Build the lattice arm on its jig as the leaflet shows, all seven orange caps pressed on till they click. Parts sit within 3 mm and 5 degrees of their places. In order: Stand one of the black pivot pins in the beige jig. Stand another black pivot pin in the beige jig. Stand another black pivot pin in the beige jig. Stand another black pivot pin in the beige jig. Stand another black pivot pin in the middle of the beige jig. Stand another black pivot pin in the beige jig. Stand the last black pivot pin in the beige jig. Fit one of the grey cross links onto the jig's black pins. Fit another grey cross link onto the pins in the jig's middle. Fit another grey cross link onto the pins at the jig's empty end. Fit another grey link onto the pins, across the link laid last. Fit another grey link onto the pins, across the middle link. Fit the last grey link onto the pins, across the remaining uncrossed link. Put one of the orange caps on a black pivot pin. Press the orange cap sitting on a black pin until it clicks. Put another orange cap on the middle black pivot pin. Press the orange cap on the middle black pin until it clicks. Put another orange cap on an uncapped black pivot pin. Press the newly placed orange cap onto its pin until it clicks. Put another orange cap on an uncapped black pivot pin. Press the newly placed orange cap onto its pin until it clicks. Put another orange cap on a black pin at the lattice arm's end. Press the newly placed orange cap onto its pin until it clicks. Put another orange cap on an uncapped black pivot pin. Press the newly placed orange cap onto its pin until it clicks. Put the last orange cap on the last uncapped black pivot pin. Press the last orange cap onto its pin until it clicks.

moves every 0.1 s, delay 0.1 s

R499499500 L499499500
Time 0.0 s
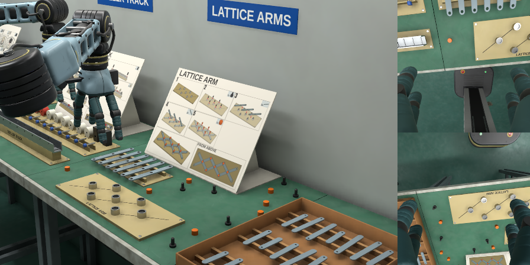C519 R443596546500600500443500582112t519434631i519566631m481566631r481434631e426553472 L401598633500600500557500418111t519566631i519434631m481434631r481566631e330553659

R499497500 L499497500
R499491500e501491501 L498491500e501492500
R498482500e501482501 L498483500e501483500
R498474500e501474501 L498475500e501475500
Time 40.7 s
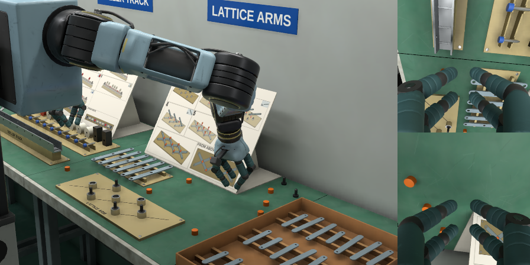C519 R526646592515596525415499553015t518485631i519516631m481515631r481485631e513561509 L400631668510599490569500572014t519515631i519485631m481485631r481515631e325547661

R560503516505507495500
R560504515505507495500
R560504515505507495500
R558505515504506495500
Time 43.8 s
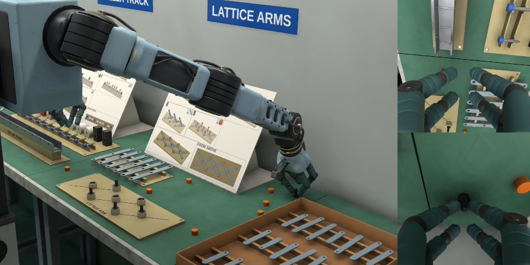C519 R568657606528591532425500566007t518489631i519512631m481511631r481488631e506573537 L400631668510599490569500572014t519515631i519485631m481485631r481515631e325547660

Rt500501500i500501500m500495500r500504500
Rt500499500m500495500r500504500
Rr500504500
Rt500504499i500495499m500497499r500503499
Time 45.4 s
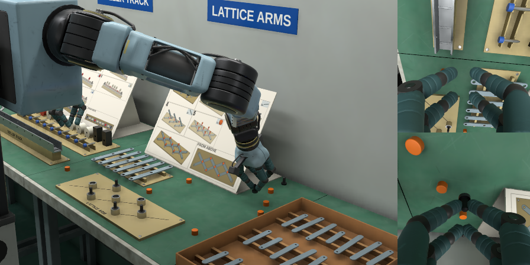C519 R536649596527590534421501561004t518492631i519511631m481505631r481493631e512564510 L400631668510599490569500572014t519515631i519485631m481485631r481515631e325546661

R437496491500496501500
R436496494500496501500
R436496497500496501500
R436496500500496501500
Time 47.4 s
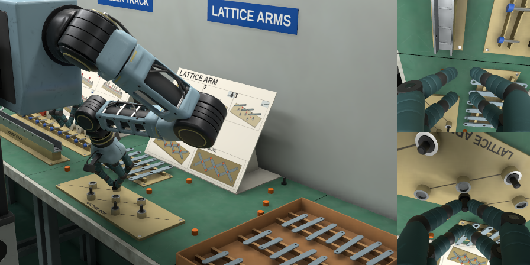C519 R447646594519591538410500544004t518492631i519511631m481505631r481493631e499587530 L400631668510599490569500572014t519515631i519485631m481485631r481515631e326546661

hold
R501500499
hold
R501500498
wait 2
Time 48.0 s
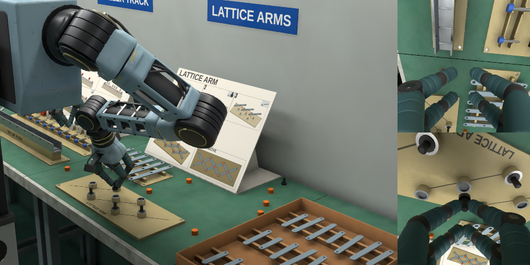C519 R447646594519591537410500544004t518492631i519511631m481505631r481493631e499587530 L400631668510599490569500572014t519515631i519485631m481485631r481515631e326546661

hold
R500507499
R501513499
R500514498
R500510498
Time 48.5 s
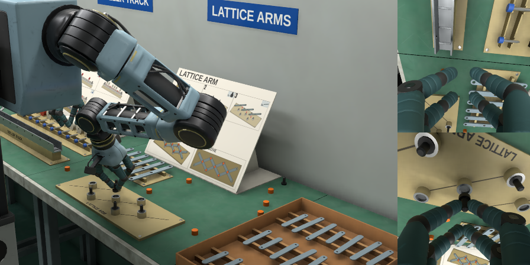C519 R447648594519591537410500544004t518492631i519511631m481505631r481493631e499587530 L400631668510599490569500572014t519515631i519485631m481485631r481515631e326546661

R500507498
R500506499
R500504499
hold
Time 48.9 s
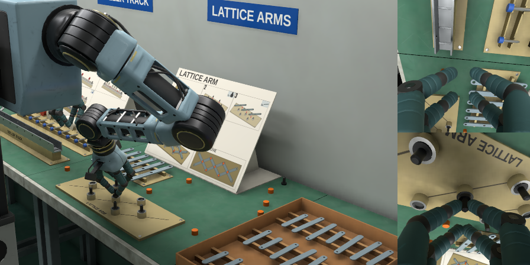C519 R447652594519591537410500544004t518492631i519511631m481505631r481493631e498588529 L400631668510599490569500572014t519515631i519485631m481485631r481515631e326546661

hold
hold
R500500499t500502500i500496499m500497499r500503499
Rt500499500i500499500m500501500r500501500
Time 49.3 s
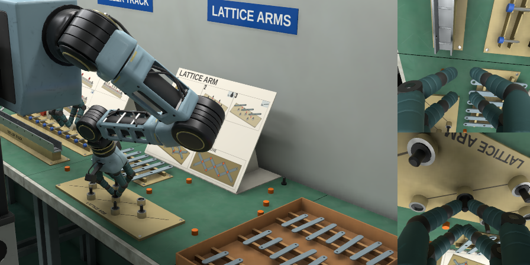C519 R447652594519591537410500544004t518492631i519511631m481505631r481493631e498588529 L400631668510599490569500572014t519515631i519485631m481485631r481515631e326546661

Rt500498500i500502500m500502500r500498500
Rt500496500i500504500m500504500r500496500
Rt500493500i500507500m500509500r500493500
R500497499t500494500r500493500
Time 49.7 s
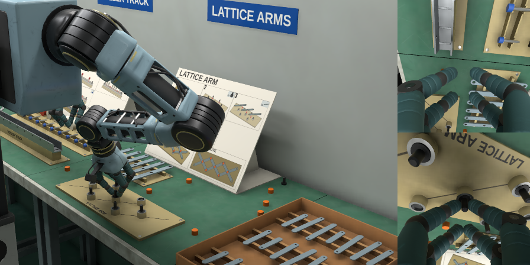C519 R447652594519591537410500544009t518489631i519514631m481508631r481490631e498588529 L400631668510599490569500572014t519515631i519485631m481485631r481515631e326546661

R500487498t500497500i500501500
R503477498501500500500
R519475495e515482489
R537480492502501499500e521474476
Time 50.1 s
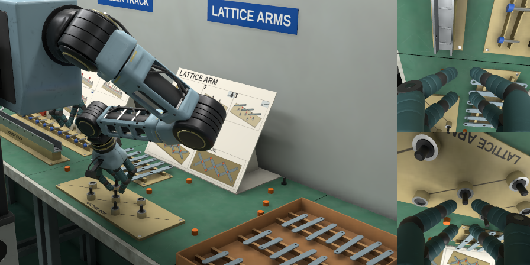C519 R448647594519591538410500544016t518484631i519517631m481515631r481484631e500586528 L400631668510599490569500572014t519515631i519485631m481485631r481515631e326546661

R552488490503501498500i500499500
R559495488504502498500
R561500487503502498500
R561502487503502498500
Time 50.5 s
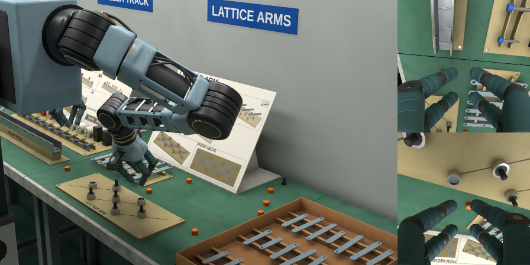C519 R467643591520589541411500546015t518484631i519516631m481516631r481484631e508575514 L400631668510599490569500572014t519515631i519485631m481485631r481515631e326546661

R560502488503502498500
R561502488504502497500
R561502488503502497500
R561502488503502498500
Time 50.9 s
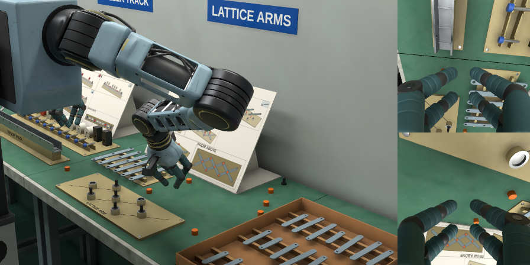C519 R489644588524587544412500548015t518484631i519516631m481516631r481484631e509566500 L400631668510599490569500572014t519515631i519485631m481485631r481515631e326546661

R561501489503502498500
R561501490504502498500
R561501495504502497500e501488494
R561502501503502497500
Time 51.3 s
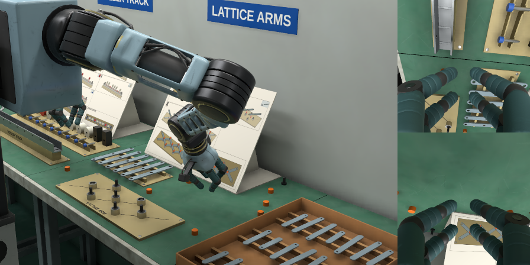C519 R509645586526585546413499549015t518484631i519516631m481516631r481484631e508562494 L400631668510599490569500572014t519515631i519485631m481485631r481515631e326546661

R561502508503502497500
R559502515503502498500
R556501522504502497500
R553501528503502497500
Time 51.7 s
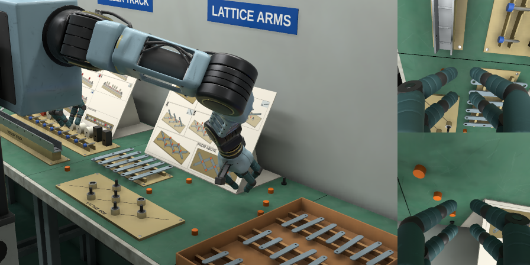C519 R534646590529582549414500552015t518484631i519516631m481516631r481484631e511560500 L400631668510599490569500572014t519515631i519485631m481485631r481515631e325547661

R551501531503502497500
R550502533503502498500
R549502536503502498500
R546502539503502497500
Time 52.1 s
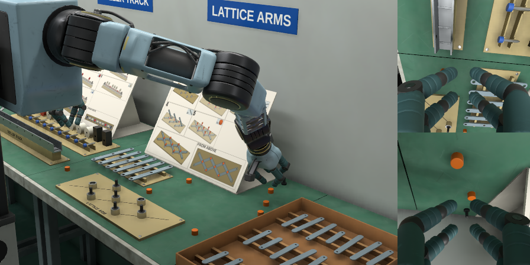C519 R550647601532580552415499553015t518484631i519516631m481516631r481484631e513561511 L400631668510599490569500572014t519515631i519485631m481485631r481515631e325547661

R536501544502502497500
R523501548502502497500
R507505543
R496509533e485513541
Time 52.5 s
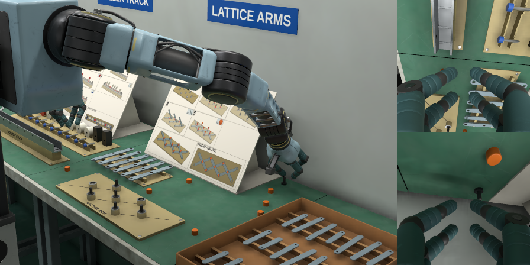C519 R564647619535577554416500555015t518484631i519516631m481516631r481484631e509566535 L400631668510599490569500572014t519515631i519485631m481485631r481515631e325547660

R493508519
hold
hold
R497500500
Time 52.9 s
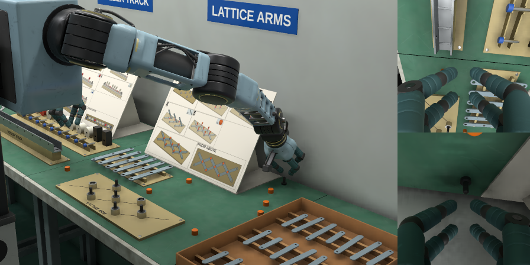C519 R563650626536576554417500555015t518484631i519516631m481516631r481484631e507568541 L400631668510599490569500572014t519515631i519485631m481485631r481515631e325546661

hold
hold
R498505499
R499511499
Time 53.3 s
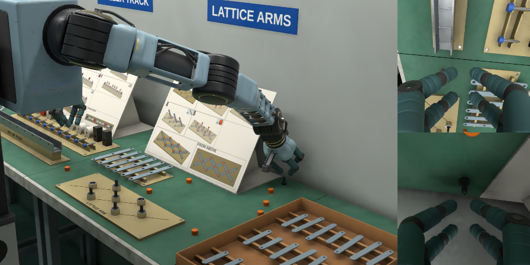C519 R563650626536576554417500555015t518484631i519516631m481516631r481484631e506568542 L400631668510599490569500572014t519515631i519485631m481485631r481515631e325546661

R499515499
R499515498
R499510498
R499505498
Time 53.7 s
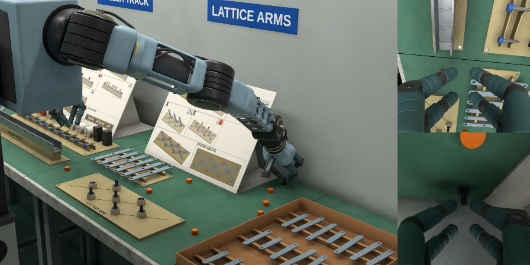C519 R562654626535577554416500555015t518484631i519516631m481516631r481484631e504572544 L400631668510599490569500572014t519515631i519485631m481485631r481515631e325546661

hold
Rt500506500i500495500m500495500r500505500
hold
Rt500506500i500495500m500495500
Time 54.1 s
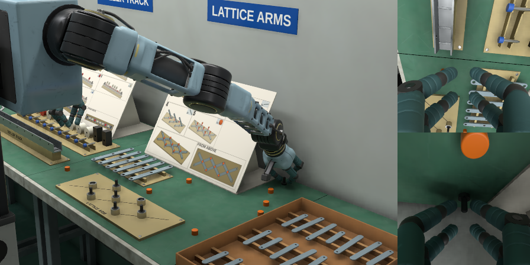C519 R562656626536577554417500555014t518485631i519515631m481515631r481485631e503574545 L400631668510599490569500572014t519515631i519485631m481485631r481515631e325546661

Rt500506500i500495500m500494500r500505500
Rt500501500i500499500m500494500r500505500
Rr500505500
Rm500496500r500505500
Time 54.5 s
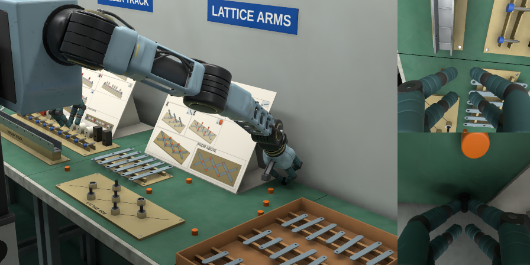C519 R563656626536576554417500555005t518491632i519512632m481508631r481491631e503574545 L400631668510599490569500572014t519515631i519485631m481485631r481515631e325546661

Rt500505498i500494498m500497498r500503499
R499497498t500508497i500491496m500493496r500505497
R498489494i500491497
R496482486t500506498m500494497
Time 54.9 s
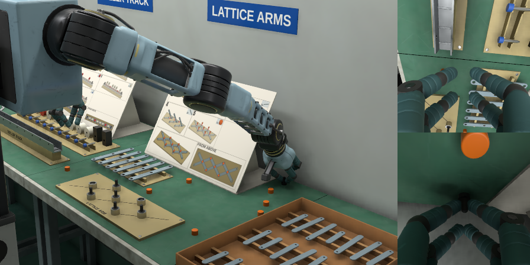C519 R563656626536577554417500555004t518491631i519511632m481506631r481493631e503573545 L400631668510599490569500572014t519515631i519485631m481485631r481515631e325546661

R489483470
R480488456500500501500
R469492450500499502500
R460494452501498501500
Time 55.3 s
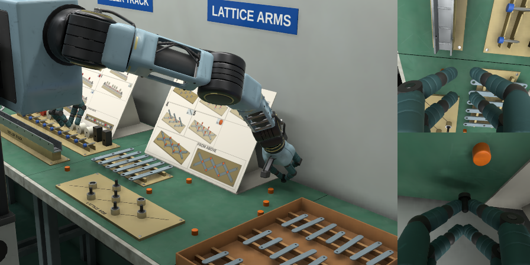C519 R559651615536577553417501556003t518492631i519511632m481505630r481493630e512564526 L400631668510599490569500572014t519515631i519485631m481485631r481515631e325546661

R454495456501497501500
R452495460
R451494463500497500500
R449495466500497500500
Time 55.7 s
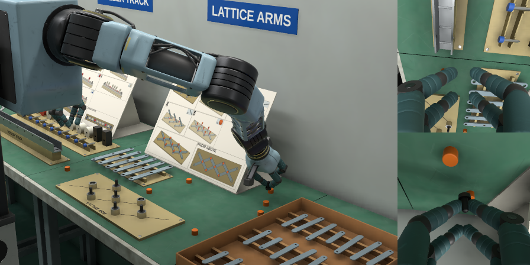C519 R546649601535577554416500554003t518492631i519511632m481505630r481493630e512564509 L400631668510599490569500572014t519515631i519485631m481485631r481515631e325546661

R447495470
R444496474500497501500
R442496481
R440496487500497500500e493501485
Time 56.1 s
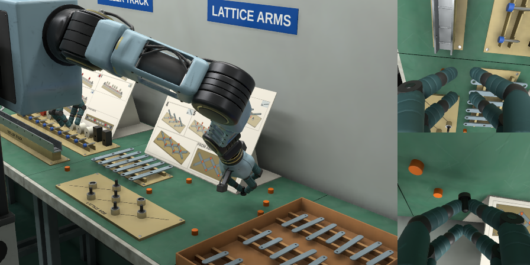C519 R528647589533577555414500552003t518492631i519511632m481505630r481493630e508563494 L400631668510599490569500572014t519515631i519485631m481485631r481515631e326546661

R439496495
R438496501501497500500
R438496505
R438496507500497501500
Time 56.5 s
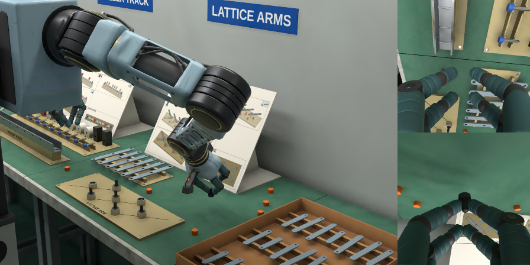C519 R506646585532577556413501549003t518492631i519511632m481505630r481493630e506565490 L400631668510599490569500572014t519515631i519485631m481485631r481515631e325547661

R439496507
R439496508500498500500
R439497508500498500500
R441498507500498500500e494529527
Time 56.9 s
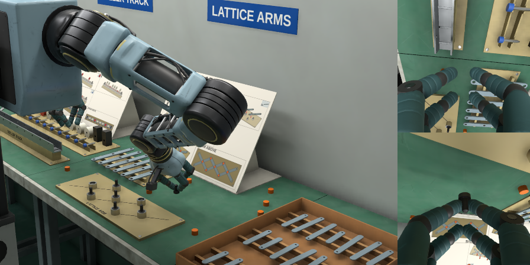C519 R481645587530577557411500546003t518492631i519511632m481505630r481493630e504576498 L400631668510599490569500572014t519515631i519485631m481485631r481515631e325547661

R451501506500498500500e493525525
R463504504e493520520
R479504502e495513511
R490502500500499501500
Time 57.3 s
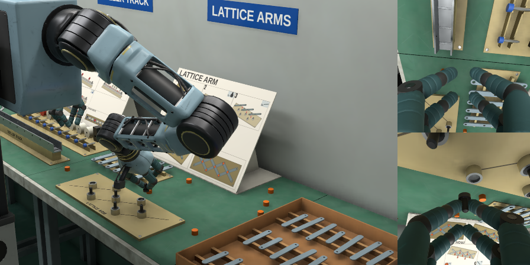C519 R466645589529577557411500545003t518492631i519511632m481505630r481493630e501583505 L400631668510599490569500572014t519515631i519485631m481485631r481515631e326546661

hold
hold
hold
R501507499
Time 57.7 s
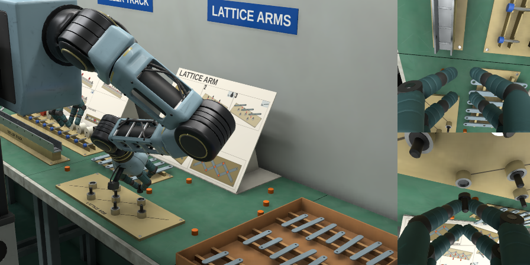C519 R463646589528577557410500544003t518492631i519511632m481505630r481493630e501584506 L400631668510599490569500572014t519515631i519485631m481485631r481515631e326546661

R501513500
R501514500
R500511499
R500508498
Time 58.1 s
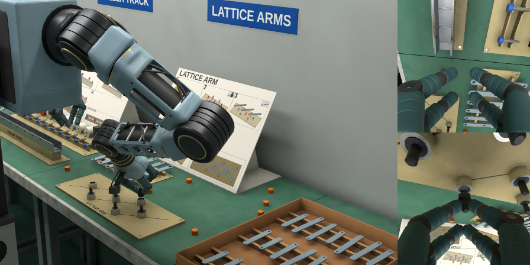C519 R464649589528577558410500544003t518492631i519511632m481505630r481493630e500585506 L400631668510599490569500572014t519515631i519485631m481485631r481515631e326546661

R500507498
R500504499
hold
Rt500504499i500490496
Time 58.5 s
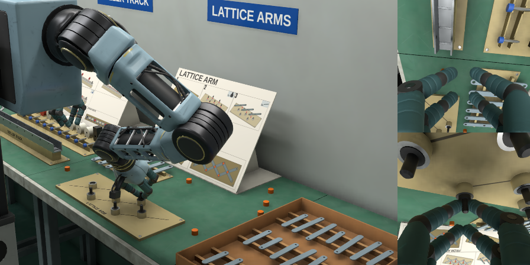C519 R464652589528577558410500544003t518492631i519511632m481505630r481493630e500586506 L400631668510599490569500572014t519515631i519485631m481485631r481515631e326546661

hold
hold
R500501499t500502499i500495498m500497499r500503499 L509500504499497498500
Rt500500499i500501500m500499500r500499500 L520501511498492497500
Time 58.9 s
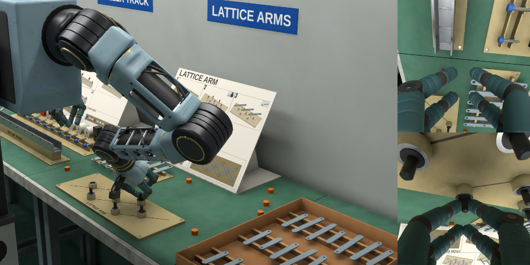C519 R463652589528577557410500544003t518492632i519511632m481505630r481493630e500586506 L400631668510599490569500572014t519515631i519485631m481485631r481515631e326546661

Rt500498500i500503500m500502500r500498500 L534502519497487496500
Rt500496500i500504500m500504500r500496500 L543503524496483495500
Rt501491500i500507499m500509500r500494500 L548504527496481494500e536505519
R500497499i500504499r500494500 L549504528496480493500
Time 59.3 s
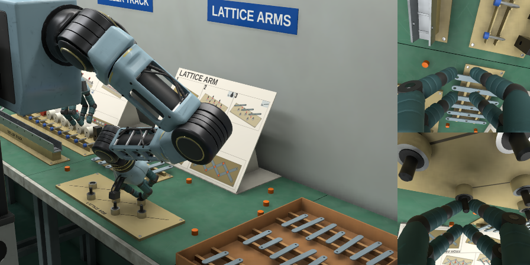C519 R464652589528577557410500544009t518489631i519514632m481508631r481490631e500586506 L412633676517598488556501583014t519515631i519484631m481484631r481515631e336549668

R500487499t501496499i500501499m500507500 L548503530497479492500
R502477498t500499500i500499500r500497500 L547503531497479491500
R511468493498500501500 L546504533498479491500
R523465486496500502500t500496500i500503500m500505500r500495500 L545504535499479492500
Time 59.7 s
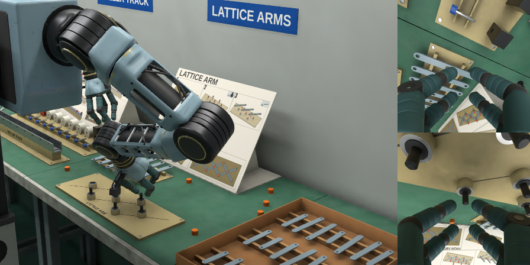C519 R464648589528577557410500544018t519484631i519517631m481515631r481485631e500585505 L428634686527596489536501593014t519515631i519484631m481484631r481515631e346550672

R537471479493500503500 L543504537499479492500
R546481474491500505500t500497500 L542504539500479491500
R550488471490500506500 L541504539500479491500
R550491469490500506500 L542504539501479491500e540510500
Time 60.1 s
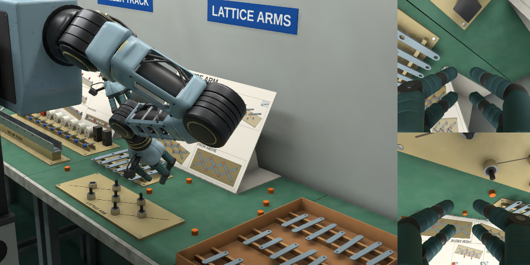C519 R478638582524583550410500544024t519480631i519520631m481520631r481481631e505567492 L445636703540592496508501600014t519515631i519484631m481484631r481515631e362555675

R549492466489501506500 L546505534501479491500
R546493463489501506500 L550506527502481492500
R542493458489500506500 L547515509502486495500
R538493454489500505500 L541524494
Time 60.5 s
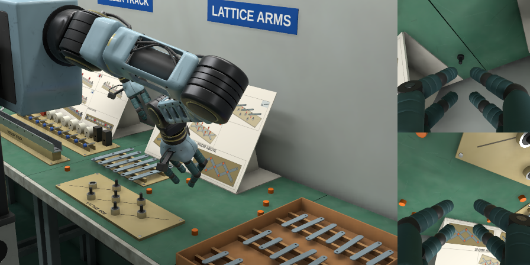C519 R495635570518591537410499544024t518480631i519520631m481520631r481480631e502554479 L462638715548588506485501599014t519515631i519484631m481484631r481515631e378560673

R533493451489500505500 L527530488502497498500
R529494449489500506500 L514530491
R526494448489500506500 L503521496
R523494448489500505500
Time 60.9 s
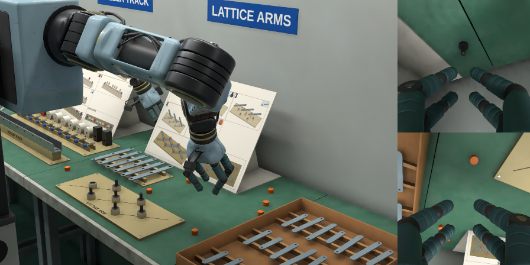C519 R508633552511596525410499544024t518480631i519520631m481520631r481480631e494546469 L472649712549587509481500598014t519515631i519484631m481484631r481515631e388567669

R519495456490500504500
R514496465492500504500
R508498480
R503499490
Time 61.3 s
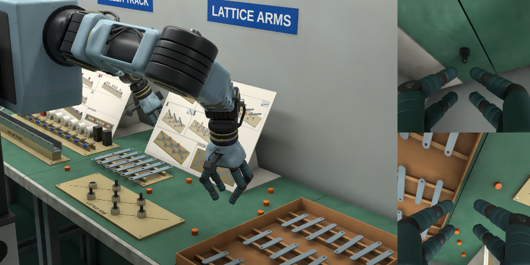C519 R516631538506599514410499544024t518480631i519520631m481520631r481480631e489542465 L472650712549586510481500598014t519515631i519484631m481484631r481515631e388567669

hold
hold
hold
hold
hold
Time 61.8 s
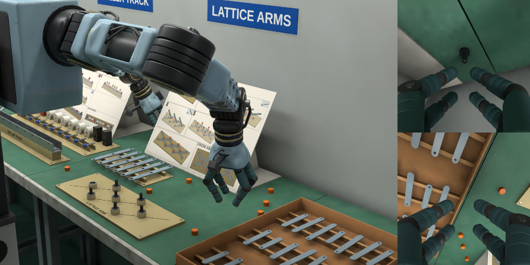C519 R516631536506599513410499544024t518480631i519520631m481520631r481480631e489542465 L472650712549586510481500598014t519515631i519484631m481484631r481515631e388567669

R499500501 L498499500
hold
hold
R498499500
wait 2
L500506500
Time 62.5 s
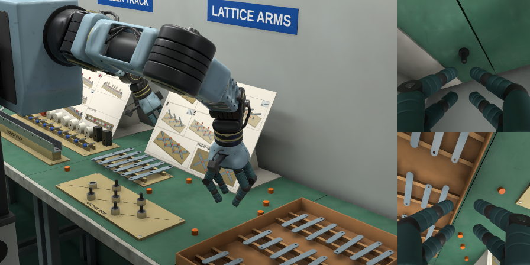C519 R516631537506599513410499544024t518480631i519520631m481520631r481480631e489542465 L471650713549586510481500598014t519515631i519484631m481484631r481515631e388567669

L501512499
L501516499
L500515499
L499510499
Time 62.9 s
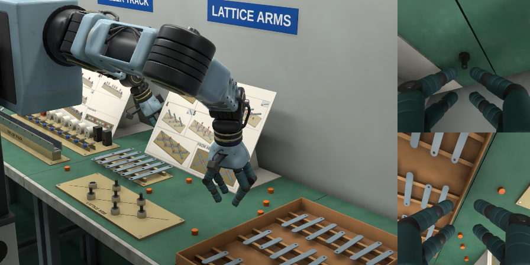C519 R516631537506599513410499544024t518480631i519520631m481520631r481480631e489542465 L472654713549587510481500598014t519515631i519484631m481484631r481515631e391571666

hold
hold
Lt500495500i500504500m500505500r500495500
L499499500
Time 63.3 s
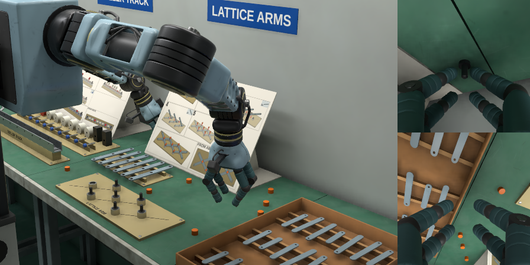C519 R516631537506599513410499544024t518480631i519520631m481520631r481480631e489542465 L472656713549586510481500598014t519515631i519484631m481484631r481515631e392572666

Lt500495500i500505500
Lt500495500i500505500m500505500r500495500
Lt500495500i500505500m500505500r500495500
Lt500500499i500499500r500495500
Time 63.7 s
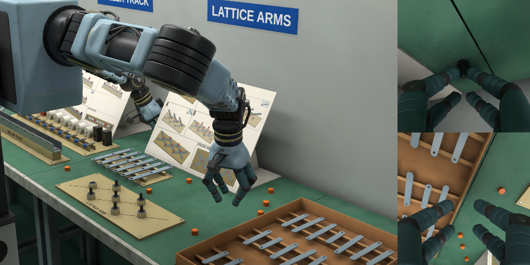C519 R516631537506599513410499544024t518480631i519520631m481520631r481480631e489542465 L472656713549586510481500598005t519510632i519488631m481490631r481509631e392572665

Lt500501499m500505500r500495500
Lt500496498i500506497m500503498r500497498
L499497499t500493498i500510497m500506497r500495497
L499488499m500505497
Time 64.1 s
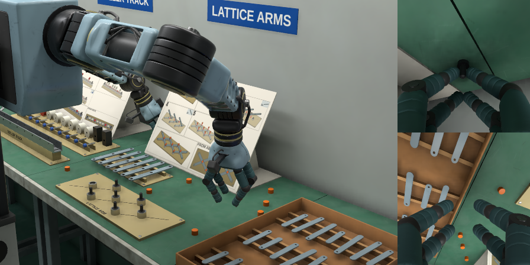C519 R516631537506599513410499544024t518480631i519520631m481520631r481480631e489542465 L472656713549586510481500598004t519509631i519488631m481493631r481506631e392572666

L498475500
L493461503
L486453506
L471461507499502500500
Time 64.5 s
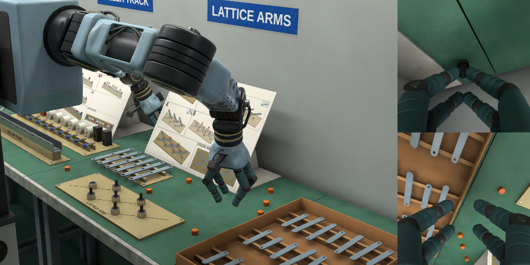C519 R516631537506599513410499544024t518480631i519520631m481520631r481480631e489542465 L471647713549586511480499598003t519508631i519489632m481493630r481506630e384564671

L457476504499505500500
L449490491499508500500
L448496477499511500500
L450499464499513500500
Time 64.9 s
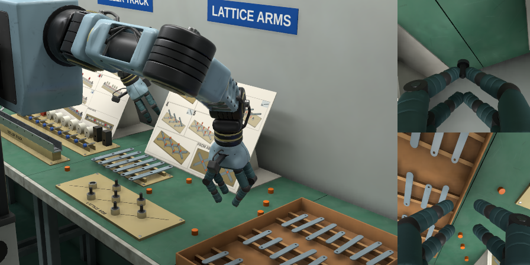C519 R516631537506599513410499544024t518480631i519520631m481520631r481480631e489542465 L457639712550586507486499599003t519508631i519489632m481493630r481506630e366558674

L454500457499514500500
L458500453499515500500
L462500450499515501500
L467500447499515501500
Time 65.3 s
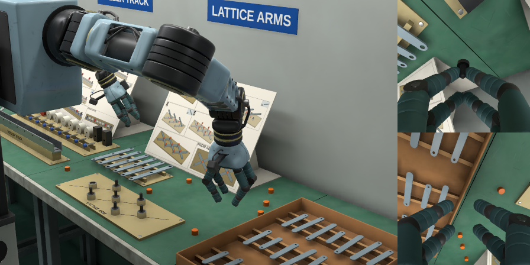C519 R516631537506599513410499544024t518480631i519520631m481520631r481480631e489542465 L443639699550586500501499600003t519508631i519489632m481493630r481506630e352555673

L472500444499515500500
L479500441499515500500
L484500439499515500500
L489500438499515500500e494496498
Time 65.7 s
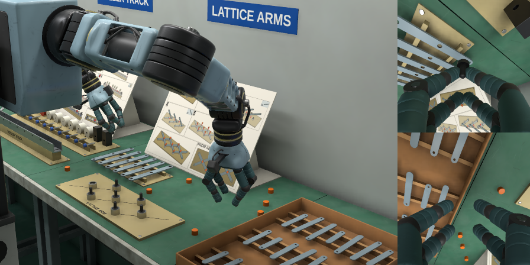C519 R516631537506599513410499544024t518480631i519520631m481520631r481480631e489542465 L433638676549587490521499598003t519508631i519489632m481493630r481506630e340553669

Re500504500 L492500437499514500500e498498499
L493500438499514500500
L493500437499514500500
L493500437499514500500
